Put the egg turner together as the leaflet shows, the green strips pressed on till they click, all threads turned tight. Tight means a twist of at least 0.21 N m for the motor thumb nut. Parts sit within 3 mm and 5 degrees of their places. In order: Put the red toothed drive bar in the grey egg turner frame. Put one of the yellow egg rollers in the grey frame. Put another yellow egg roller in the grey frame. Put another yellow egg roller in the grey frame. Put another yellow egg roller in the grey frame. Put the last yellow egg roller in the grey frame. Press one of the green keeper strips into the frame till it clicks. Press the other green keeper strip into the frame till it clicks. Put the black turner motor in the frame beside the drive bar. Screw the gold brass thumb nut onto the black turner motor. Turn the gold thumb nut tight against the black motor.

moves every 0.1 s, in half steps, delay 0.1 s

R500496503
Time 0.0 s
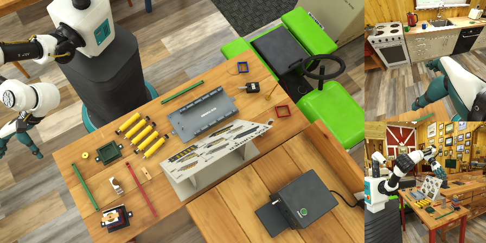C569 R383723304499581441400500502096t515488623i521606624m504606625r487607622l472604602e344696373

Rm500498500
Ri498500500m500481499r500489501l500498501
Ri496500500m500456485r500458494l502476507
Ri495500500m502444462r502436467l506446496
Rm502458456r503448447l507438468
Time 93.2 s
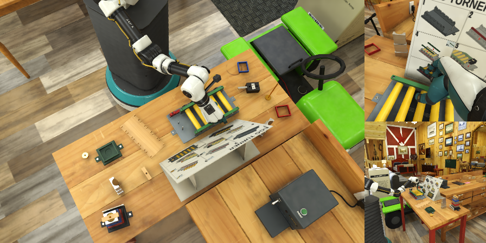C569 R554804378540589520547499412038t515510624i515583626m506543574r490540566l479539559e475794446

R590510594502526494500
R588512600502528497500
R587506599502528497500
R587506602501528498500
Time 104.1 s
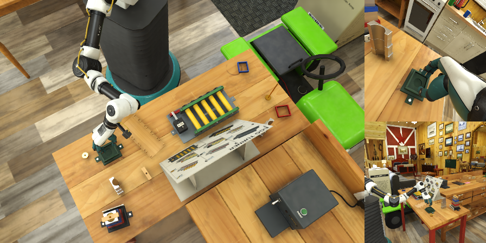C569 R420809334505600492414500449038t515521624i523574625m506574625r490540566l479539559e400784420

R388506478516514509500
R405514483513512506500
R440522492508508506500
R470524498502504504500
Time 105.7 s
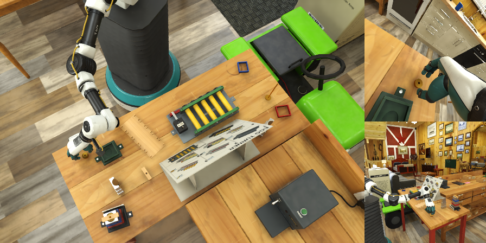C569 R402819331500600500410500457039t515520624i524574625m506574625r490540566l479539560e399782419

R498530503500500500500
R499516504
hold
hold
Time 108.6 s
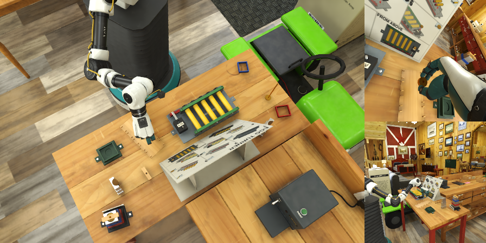C569 R478803351499600500544501410020t515529624i524564625m506564625r490542556l478542551e417794422

R602496542501432498500
R601498541500434497500
R596500540500436497500
R581506534501444498500
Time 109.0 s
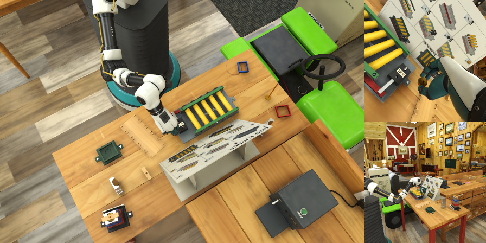C569 R499804360500600500580500440020t515529624i524564625m506564625r490542556l478542551e434796424

R565512528500456500500
R541518519500472500500
R518522510500486500500
R504514505
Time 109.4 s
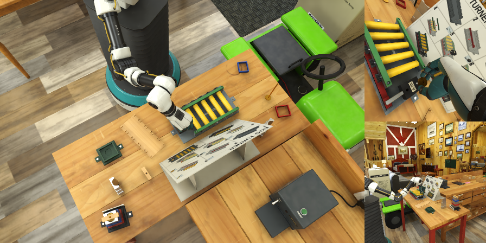C569 R509808363499600500592501461020t515529624i524564625m506564625r490542556l478542551e442796426

R500502503500500497500
hold
hold
hold
hold
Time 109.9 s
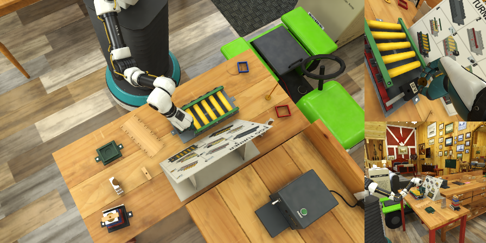C569 R509809363500600500592500461020t515529624i524564625m506564625r490542556l478542551e442796426

hold
R497496500
hold
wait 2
R499502504499500502500
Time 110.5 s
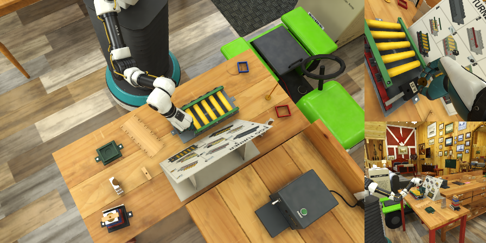C569 R509809363500600500592500461020t515529624i524564625m506564625r490542556l478542551e442796426

R499510504498498503500
R499516504
R498514503500502500500
R499508504500512500500
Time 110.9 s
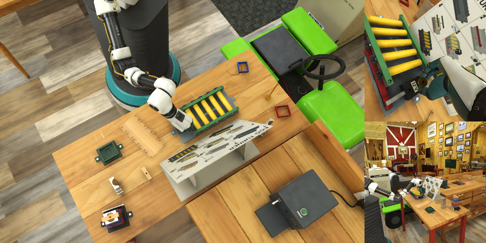C569 R509812363499600500592501461020t515529624i524564625m506564625r490542556l478542551e441798427

R499500504498524499500
R499496504500544500500
R499494504500560500500
R499494504499568502500
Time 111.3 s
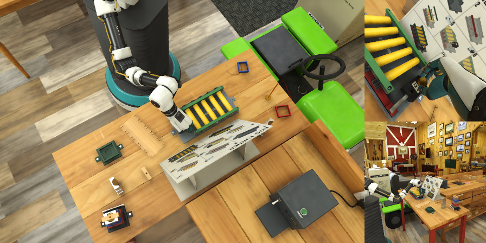C569 R509813363499600500573501432020t514530624i524564625m506565625r490542556l478542551e444802431

R499494504499574502500
R500494503500574500500
R500494503500568500500
R499494504499560502500
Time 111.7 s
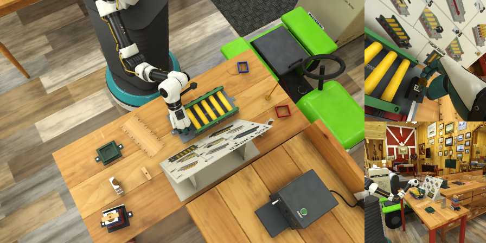C569 R509813363499600501530501405020t514530624i524564625m506565625r490542556l478542551e454804438

R499494504499550502500
R499494504499530502500
Rt503512497m499492497r500501500
hold
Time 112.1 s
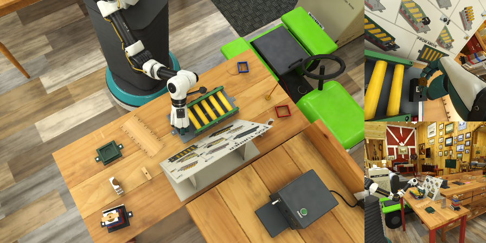C569 R509813363499600500513500401020t515530624i524564625m506565625r490542556l478542551e459803440

hold
Rt501506498i499497499m500496498
Rt499500500i500499500m501501500r500499500
Rt499498500i500502500m501503500
Rt500497500i500503500m500503500
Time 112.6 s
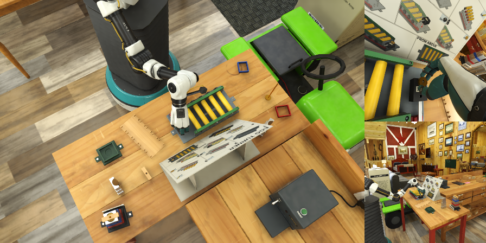C569 R509813363499600500513501401022t515529624i524565625m506566625r490542556l478542551e459803440

Rm500502500
Ri500501500
R499500502t500499500
R497504500500500497500
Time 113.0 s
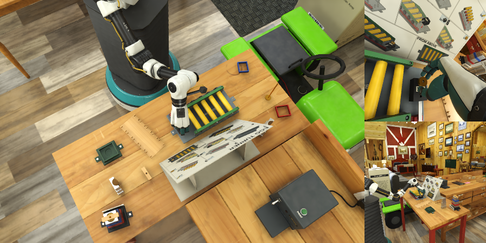C569 R509813363499600500513501401026t515526624i524568625m506568625r490542556l478542551e459803440

R487504505r500500501l500499501
R465500515r500498503l501497503
R464496506r500499506
R479496478i499496499l501498503
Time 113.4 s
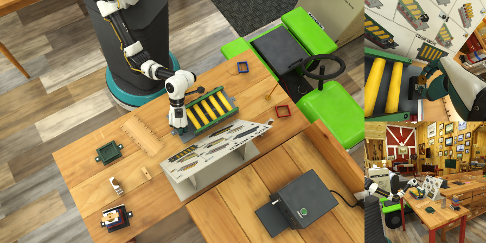C569 R505814364500600500513500401029t515526624i525572626m506568625r490540558l478540553e453806440

R522496469
R567496488i499499500r500500502l500500502
R572496519t500499500r500500502
R544494545t507505500i500501500r500500502l500500502
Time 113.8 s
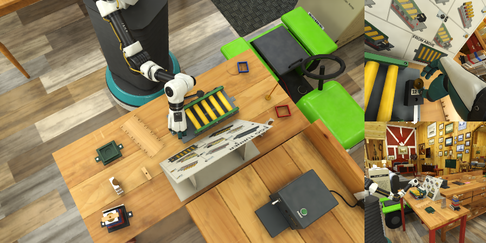C569 R511814361499600501513501401034t508518624i524568625m506568625r490540563l478539555e462800440

R486496541t505506500r500500502
R433496516t501502500r500500502l501500502
R421496487
R454498465m499491497l501500502
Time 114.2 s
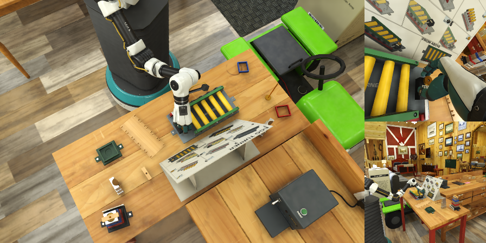C569 R507814365500600500513499401033t515526624i526574626m507573627r490540565l479539558e454806440

R511496466i498493499m500497499
R567494488i499498500m500499500l500500501
R575496518t500499500m500501500
R547496545m500501500
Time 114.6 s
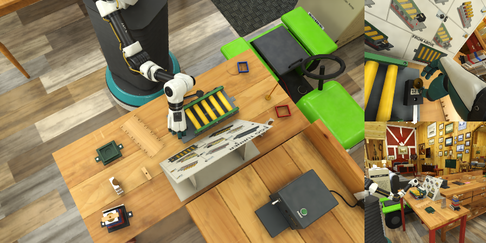C569 R513814362500600501513501401032t511520625i523568625m506568625r490540566l479539559e462800440

R484498540t505506500
R430496517t501502500
R421496487
R452498464i500498500m499491498
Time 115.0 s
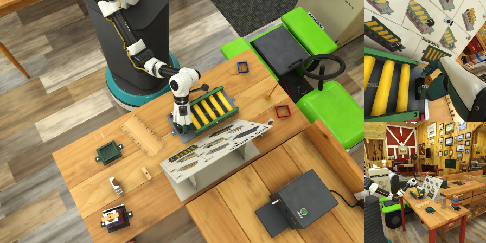C569 R505814364500600500513500401031t515526624i525574626m507571625r490540566l479539559e454806440

R511496466i499493499
R567494488i500499500m500499500
R577496519
R545496544
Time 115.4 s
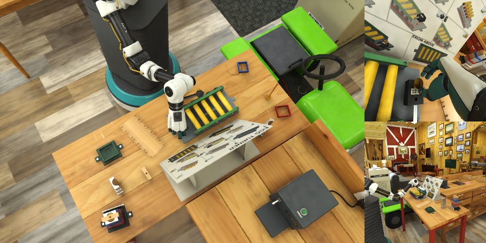C569 R511814361500600501513501401034t508519625i524568625m506568625r490540566l479539559e462800440

R484498540t505506499
R430496517t501501500
R421496487
R452498464m498491498
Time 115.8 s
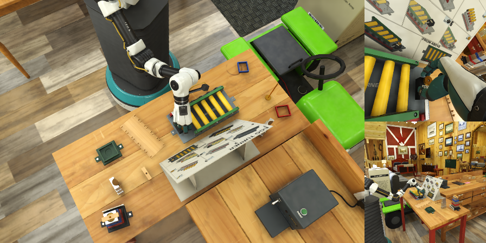C569 R505814364500600500513500401032t515525624i525574626m507570626r490540566l479539559e454806440

R511496466i498493499
R567494488i500498500
R575496518m500501500
R545496544i500501500
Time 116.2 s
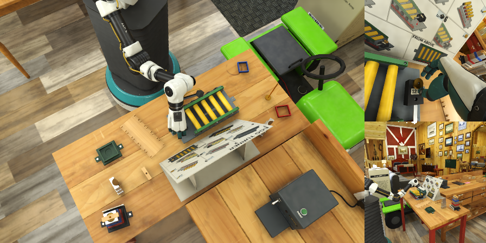C569 R513814362500600501513501401032t512521625i524568626m506568625r490540566l479539559e462800440

R484498540t505506499
R430496517t501502500
R421496487m500497500
R455498464m499491498
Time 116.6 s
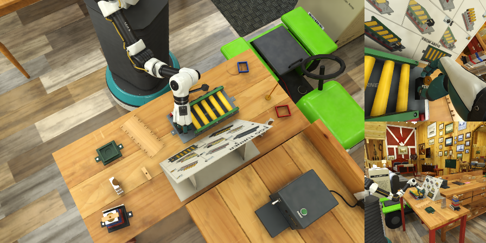C569 R507814365500600499513499401033t516526624i525575626m506573626r490540566l479539559e454806440

R511496466i499493499
R567494488i500498500m500499500
R574496520
R544496545m500501500
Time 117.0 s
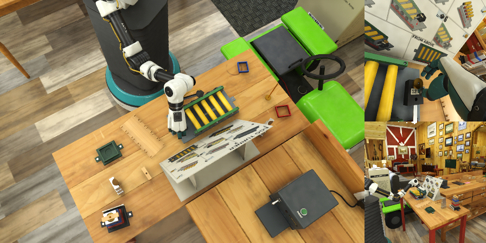C569 R511814361499600501513501401034t507518625i524568626m506568625r490540566l479539559e462800440

R484498540t505506499
R431496515t501501500
R423496485
R454498465m499491498
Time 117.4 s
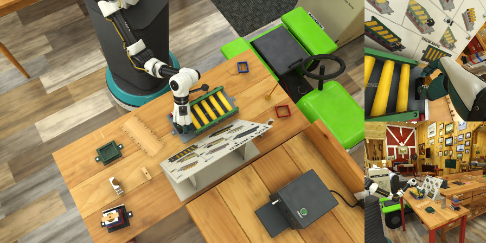C569 R507814365500600500513499401033t515526624i525574627m507573626r490540566l479539559e454806440

R513494468i499494499m500497500
R567494488i500499499m500499500
R574496520
R544496545m500501500
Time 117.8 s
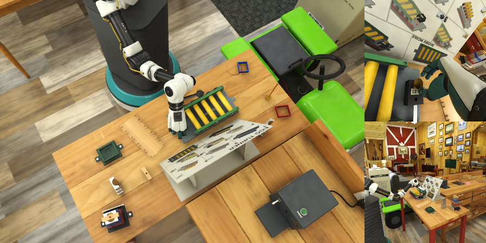C569 R511814361500600501513501401034t508518625i524568625m506568625r490540566l479539559e462800440

R484498540t505506499
R431496515t501502499
R423496485
R454498465t499499500i499498500m499490498
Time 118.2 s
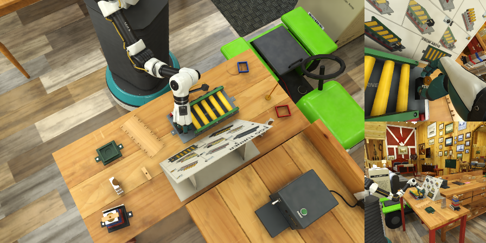C569 R507814365500600499513499401033t516526624i526574626m507573626r490540566l479539559e454806440

R511496466i498493499m500497499
R567496488i499499500m500499500
R575496518m500501500
R544496545t508505500i500501500
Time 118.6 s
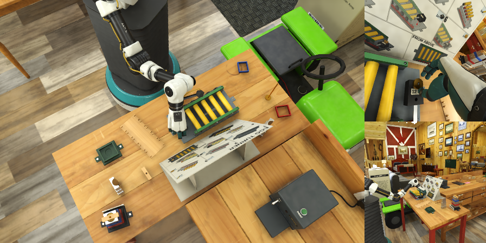C569 R511814361500600501513501401035t508518625i523568625m506568625r490540566l479539559e462800440

R484496540
R430496517t501502500
R420496486
R452498464i500498500m499491498
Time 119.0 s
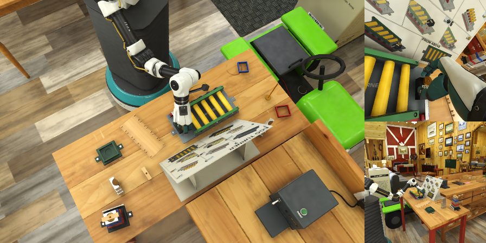C569 R507814365500600499513499401033t516525624i525575626m507573626r490540566l479539559e454806440

R511496466i499493500
R568494489i500498500m500499500
R577496519
R542496544
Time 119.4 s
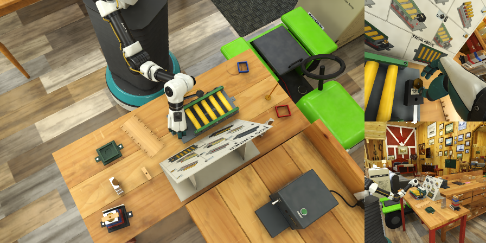C569 R511814361500600501513501401034t508518625i524568625m506568625r490540566l479539559e463800440

R483498539t505505499i500501500
R431496515t501501500
R423496485
R454498465m498491498
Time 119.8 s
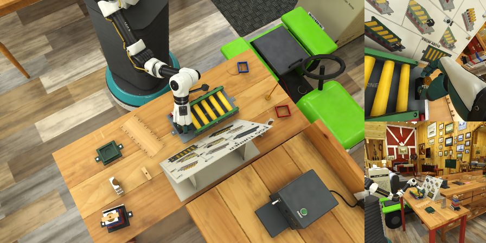C569 R507814365500600499513499401033t516525624i525574626m507573626r490540566l479539559e454806440

R499496473i499494499
R532494503m500499500
R538496522i500499500m500501500
hold
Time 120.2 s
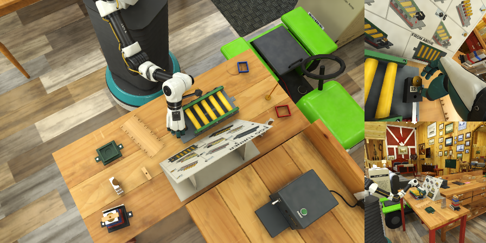C569 R508814363500600500513500401028t515525625i524568625m506567625r490540566l479539559e458803440

R501496506m500501500
hold
hold
R478498511498494499500
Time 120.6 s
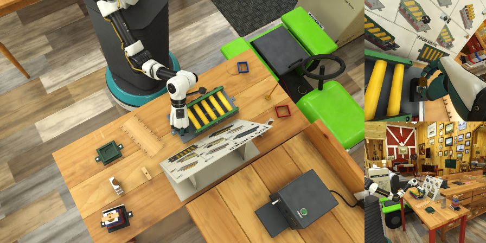C569 R509814363500600500513500401028t515525625i524568625m506568625r490540566l479539559e458804440

R459498513498488499500
R469498488500486500500i500499500
R500496466502486501500
R546496479500486500500
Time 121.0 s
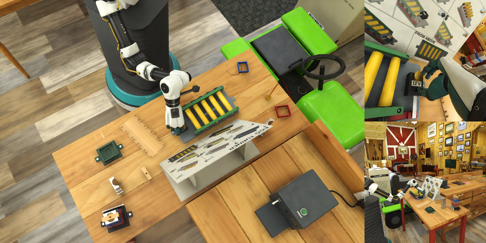C569 R504814360500600500522500402028t515525625i524568626m506568625r490540566l479539559e452804437

R577496512500486500500
R557496544498486499500
R512494550498486499500t508508499
R451498522500486500500
